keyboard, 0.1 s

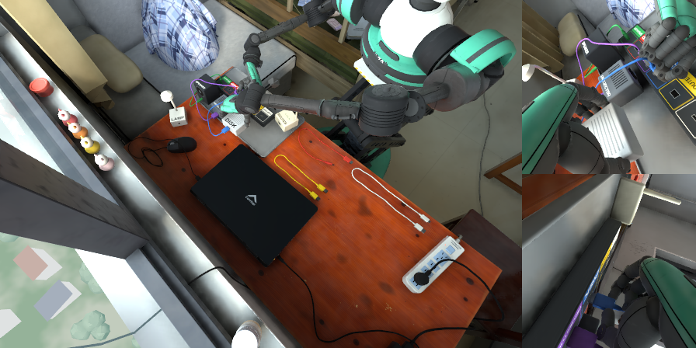R -99 821 686, -63 42 -66, 73 2 -68, 2, tips 17 35 106, 18 59 107, 7 45 63, -10 43 56, -22 42 51. L -103 774 567, -1 100 -2, 70 -1 -71, 69, tips 15 -10 124, 21 -93 125, 4 -94 125, -12 -94 122, -28 -89 109. Base. Camera 878, -3 91 41, 100 3 0

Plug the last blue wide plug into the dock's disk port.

R> x2 L> x15
